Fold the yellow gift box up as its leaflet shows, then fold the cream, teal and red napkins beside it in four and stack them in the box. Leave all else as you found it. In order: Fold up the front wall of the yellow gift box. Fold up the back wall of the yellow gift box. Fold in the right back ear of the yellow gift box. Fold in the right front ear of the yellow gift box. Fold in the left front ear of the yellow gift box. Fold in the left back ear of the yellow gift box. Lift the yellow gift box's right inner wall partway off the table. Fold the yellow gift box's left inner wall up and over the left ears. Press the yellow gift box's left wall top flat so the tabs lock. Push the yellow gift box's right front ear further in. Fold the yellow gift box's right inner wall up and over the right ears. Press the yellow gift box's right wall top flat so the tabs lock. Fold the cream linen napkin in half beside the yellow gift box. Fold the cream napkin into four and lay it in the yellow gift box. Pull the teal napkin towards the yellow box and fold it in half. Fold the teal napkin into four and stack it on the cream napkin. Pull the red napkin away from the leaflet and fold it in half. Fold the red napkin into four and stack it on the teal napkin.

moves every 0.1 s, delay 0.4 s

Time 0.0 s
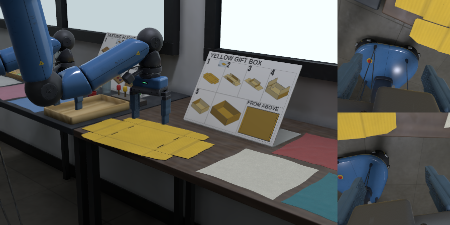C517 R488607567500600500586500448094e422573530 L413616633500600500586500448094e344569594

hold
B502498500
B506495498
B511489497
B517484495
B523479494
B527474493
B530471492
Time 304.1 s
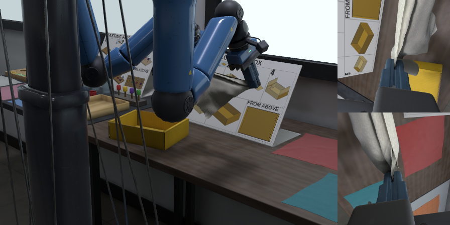C517 R565581567540589522562456565003e504574501 L529579601531590532438544435002e446573580

hold
hold
hold
hold
hold
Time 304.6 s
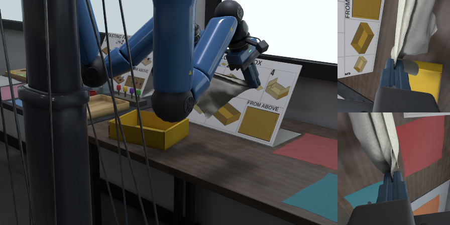C517 R565581567540589522562456565003e504574501 L529579601531590532438544435002e446573580

hold
R504500496
R508500493
R509500492
R508500492
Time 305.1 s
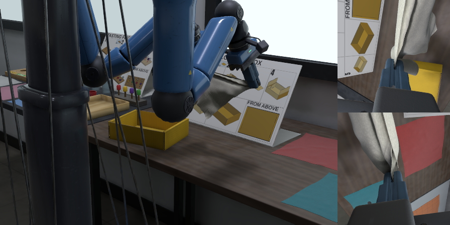C517 R565581567540589522562456565003e504574501 L529579601531590532438544435002e446573580

R505500495499500499500 L499500501
hold
hold
hold
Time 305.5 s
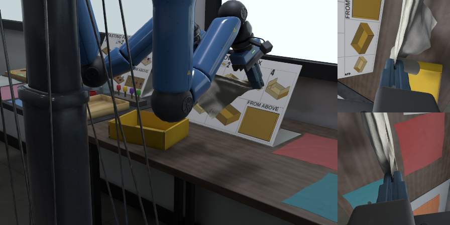C517 R567581565539589523562456565003e503574501 L529579601531590532438544435002e446573580

hold
hold
hold
hold
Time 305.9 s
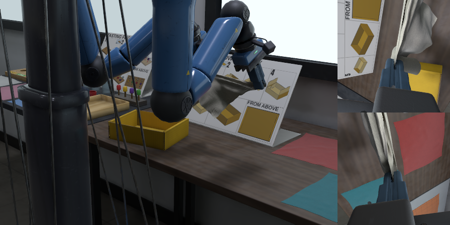C517 R568581564540589523562456565003e503574501 L529579601531590531438544435002e446573580

hold
hold
hold
hold
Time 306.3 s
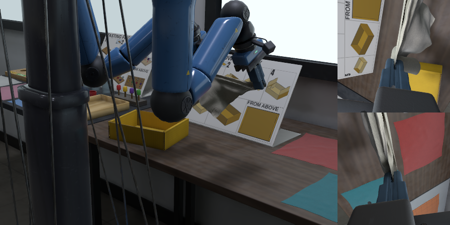C517 R568581564540589522562456565003e503574501 L529579601531590531438544435002e446573580

hold
hold
hold
hold
R504501496
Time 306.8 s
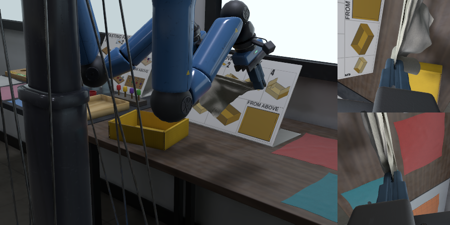C517 R568581564540589522562456565003e503574501 L529579601531590531438544435002e446573580

R507502493
R508502492 L498499502500500501500
R508502492
R507501494 L496500503
